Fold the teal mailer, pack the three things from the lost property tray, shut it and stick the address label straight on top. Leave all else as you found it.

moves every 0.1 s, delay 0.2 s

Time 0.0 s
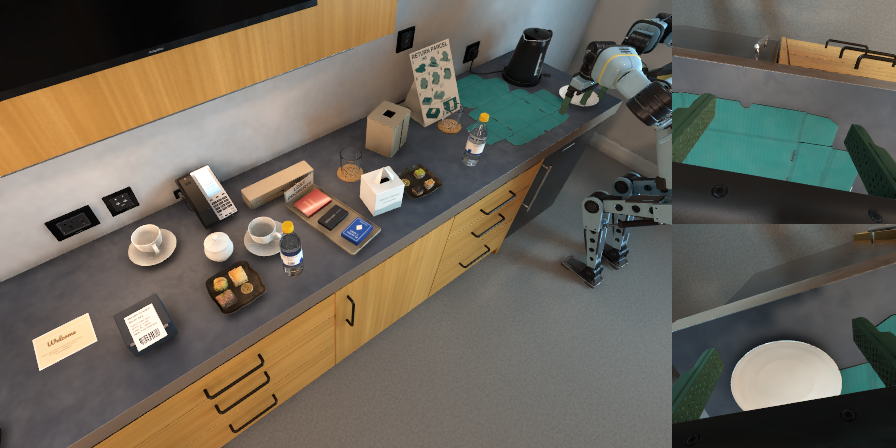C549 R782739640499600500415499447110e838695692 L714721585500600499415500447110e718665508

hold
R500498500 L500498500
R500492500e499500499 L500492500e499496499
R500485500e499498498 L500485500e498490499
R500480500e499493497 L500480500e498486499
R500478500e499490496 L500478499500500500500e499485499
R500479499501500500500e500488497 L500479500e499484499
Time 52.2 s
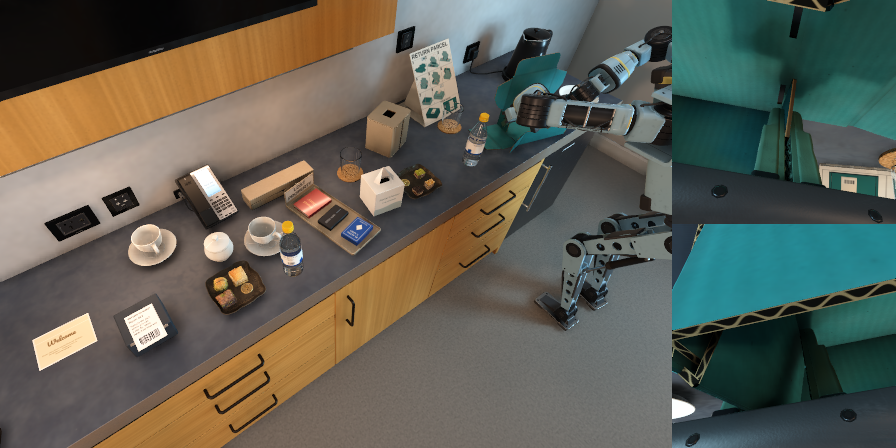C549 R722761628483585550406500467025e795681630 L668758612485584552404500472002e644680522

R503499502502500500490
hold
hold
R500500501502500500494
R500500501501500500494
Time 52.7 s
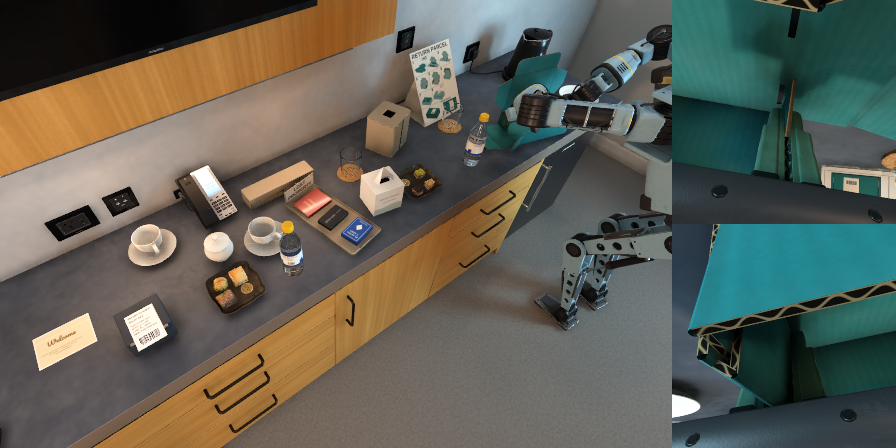C549 R723760629482585550406499467012e796680630 L669758612485584552404500472002e644680522

R500500501501501500495
R500500501501501500495
hold
hold
hold
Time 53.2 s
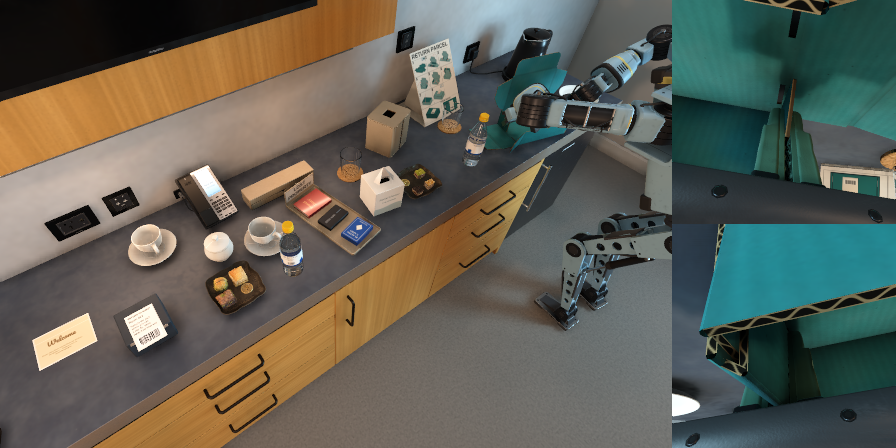C549 R723760629482585550406500467009e796680630 L668758612485584552404500472002e644680522

hold
hold
R501506500502501498508e495500497
R501512501503501496500e490504494
R502516501504501493500e487508492
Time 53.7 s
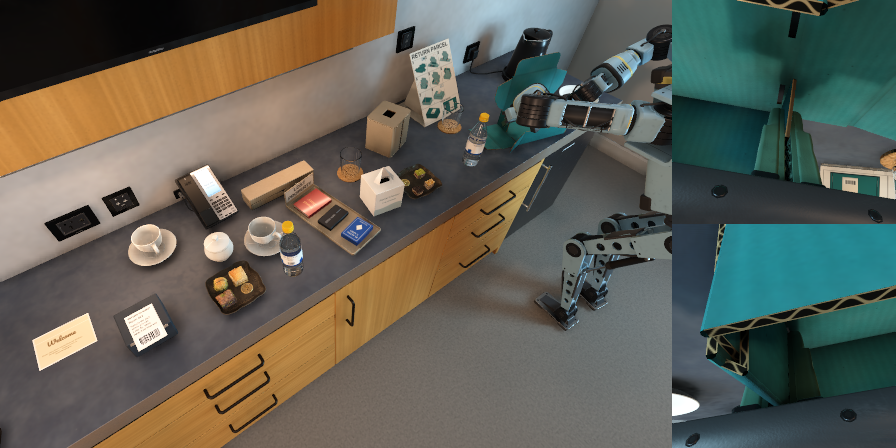C549 R723761629482585550406500466008e796680630 L668758612485584552404500472002e644679522

R502521501503501493508e486511491
R501521500503502494500
R500519500503502495508
R502519501
R504518502
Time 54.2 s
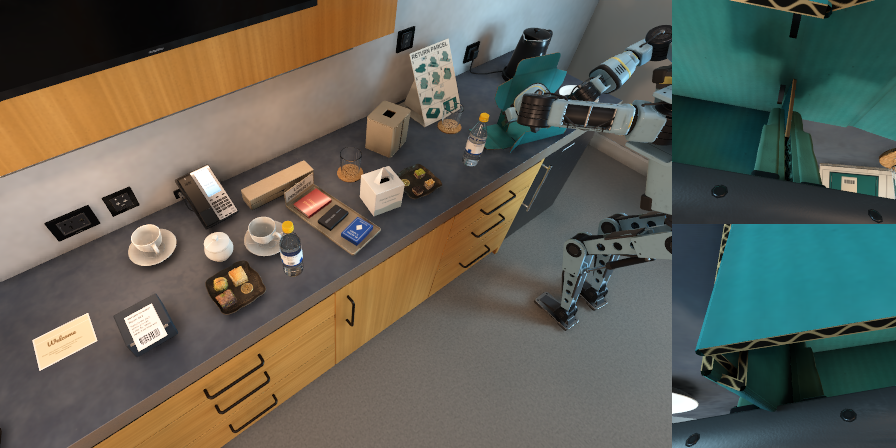C549 R723762629485585551406504465012e794680629 L668758612484584551404500471002e645680522

R502517501
R499517501
hold
R500517501
hold
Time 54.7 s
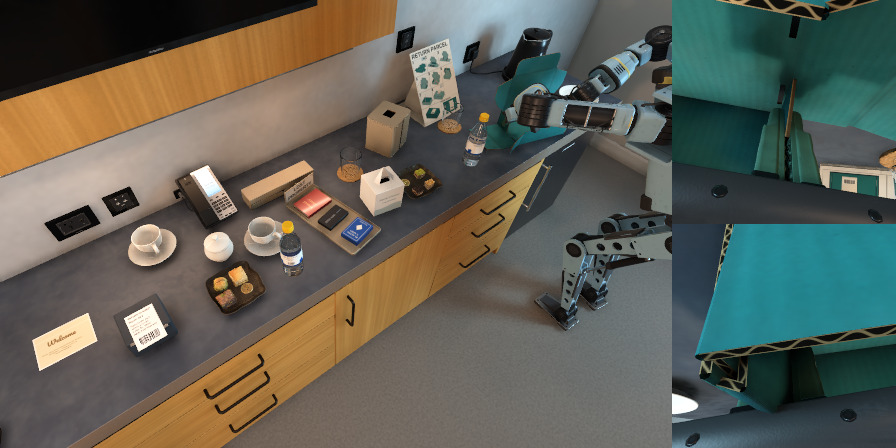C549 R724762629486585551406505465012e794681629 L668758612484584551404500471002e645680522

hold
hold
hold
hold
hold
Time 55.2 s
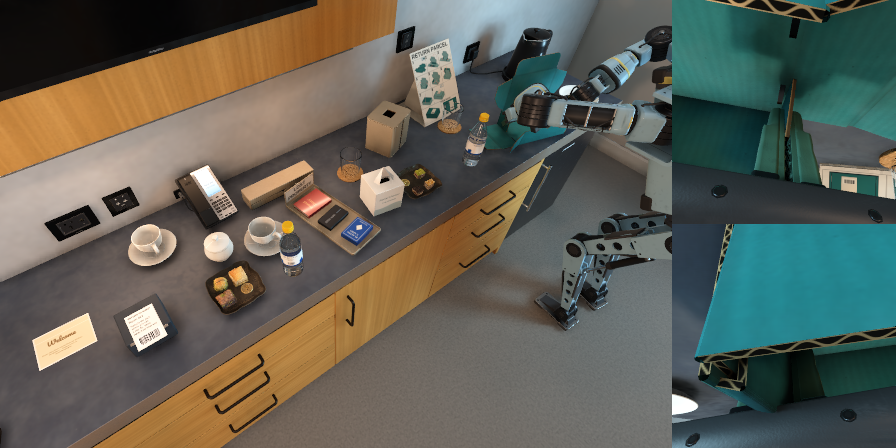C549 R724762629486585550406505465012e794681629 L668758612484584552404500471002e645680522

hold
hold
hold
hold
hold
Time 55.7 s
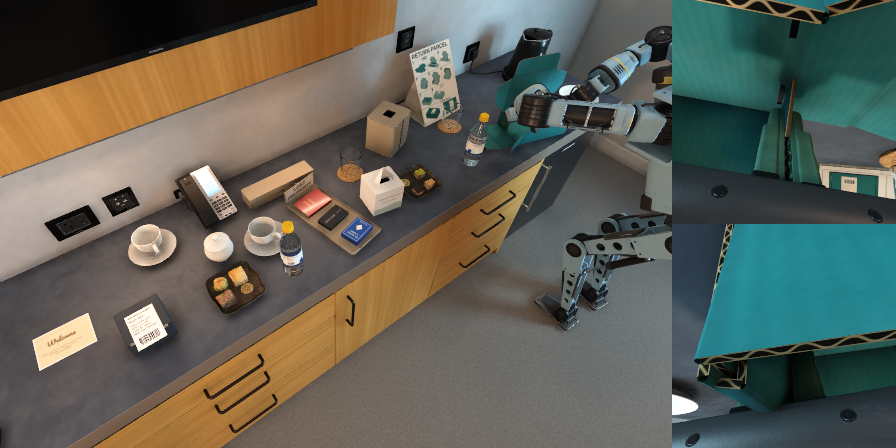C549 R724763629487585550406505466012e794681629 L668758612484584552404500471002e645680522

R500508501503502502490
R499501500502502506500 L499501501500500499528
R499499500502501506500
R500499501503500502495
R500500500503500500495
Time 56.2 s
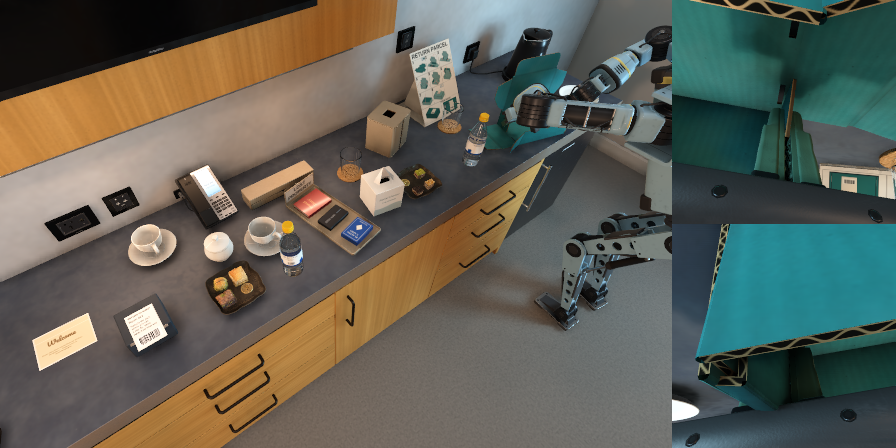C549 R723762629482585549406500467009e796681630 L668758612485584551404500471012e644680522

R500501500502500500495 L501497499499502501500
L503483493497513505500e497481495
R500502500501500500500 L506469486494525510500
L513464482492530513500
R501502502 L519468481491531513500
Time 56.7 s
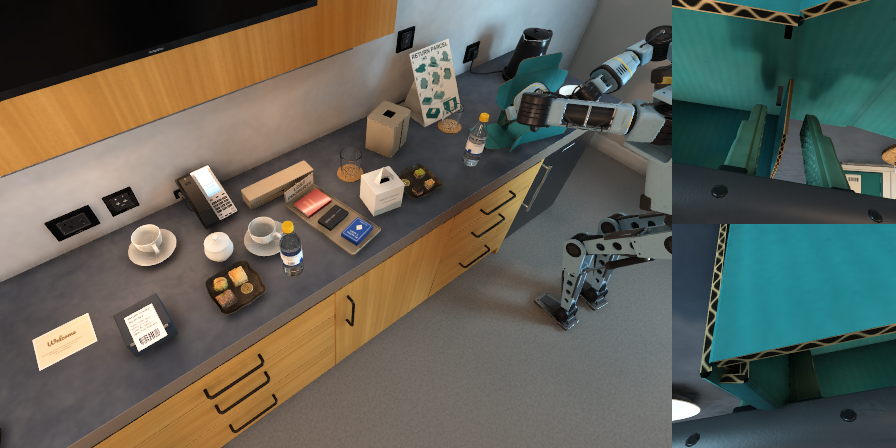C549 R723762629482584550406499467009e796681630 L669753610487585551401494484030e643672520

R508502506 L527480477491531513500
R516502512e513496507 L532491473491531513470e503480502
R521502514e517494508 L532498468491531513500
R522502514 L530501466491531513500
R521502515 L528506464491531513500
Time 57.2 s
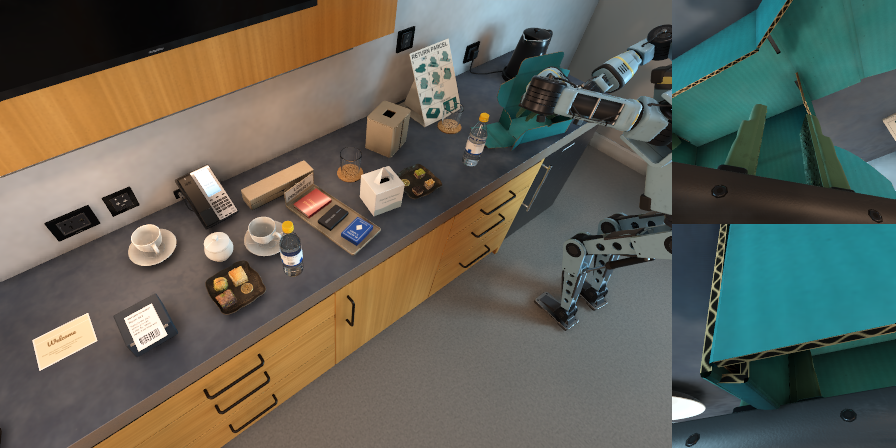C549 R727762632482584551405499467009e801680633 L682741598493590542413473542019e644660518

R520502515 L525511467491531513500e502503507
R521502515 L518524479491531513500e502514514
R520502514 L509537491492528512500e504525520
R512504509 L502543501495517507500e504531517
R505506504 L496541506e503528511
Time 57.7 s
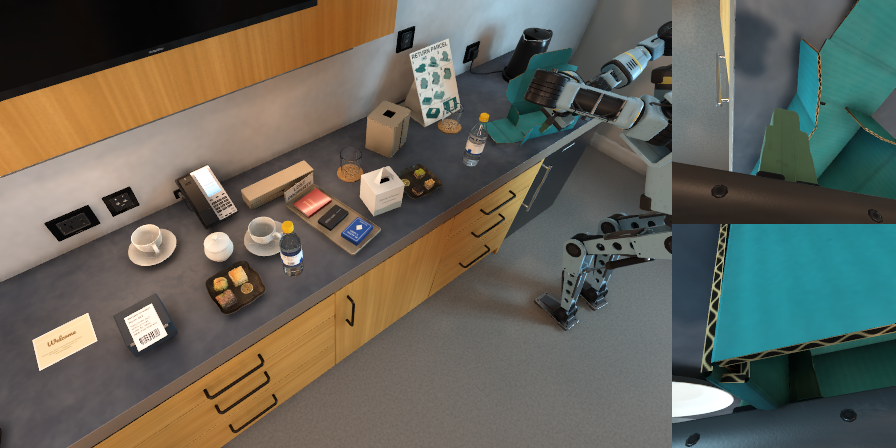C549 R738762639482584551405499468009e812678636 L694748583491595531460468586000e645664524

R501506502 L480526515e498518497
L467511521e496511489
L469502528
L481500532499500500500
L497500527493500498500
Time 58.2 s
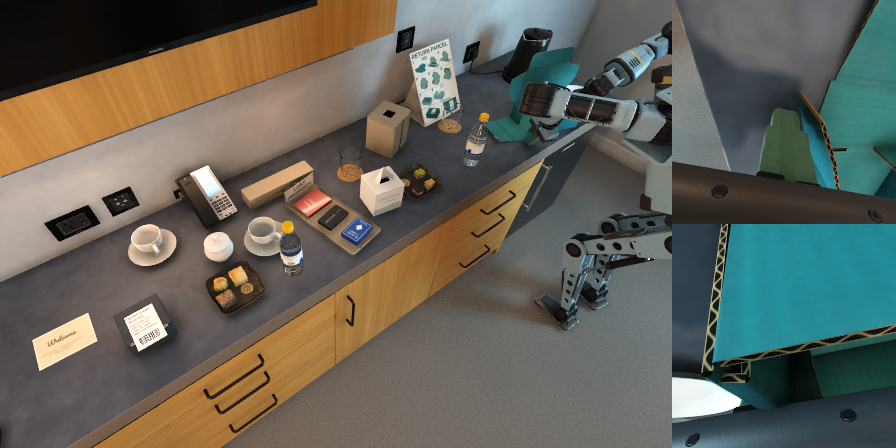C549 R740762640482585549405499468009e813678637 L685762589490595529469470590000e645673525

L509497519487500496526
L521491511483500494500
L529487505482500494540
L532490503487500495540
L532495504492500497522e516498523
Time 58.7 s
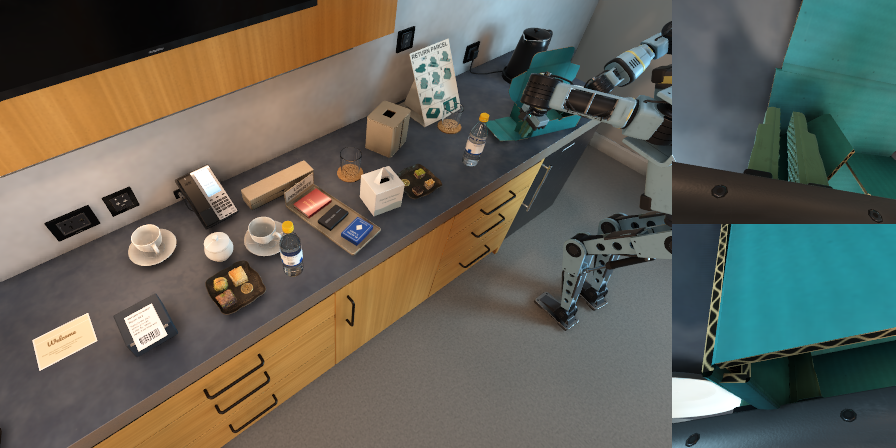C549 R740762640482585549405499468009e813678637 L688760600497600509468491594023e653671540

L531499506e516499522
L528500507499500500460e514500518
L518501504500500500460
L506500502500500500470
hold
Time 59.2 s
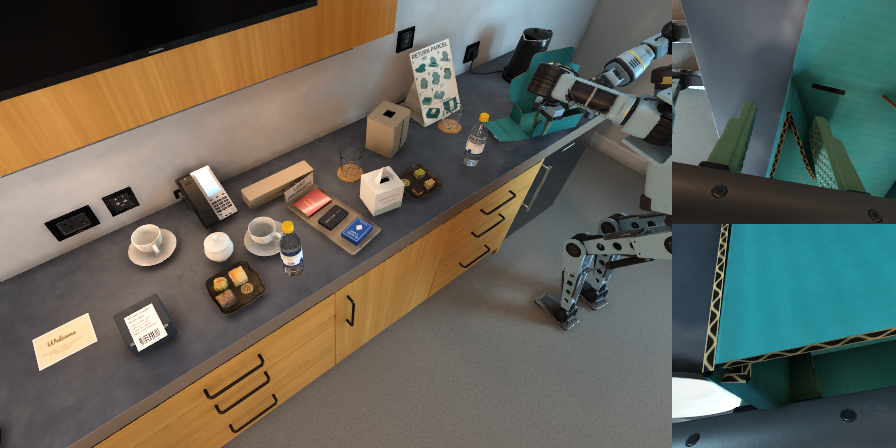C549 R740762640482585549405499467009e813678637 L704758602501600498468502595031e660670550

hold
hold
hold
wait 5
L500501498499501499507
hold
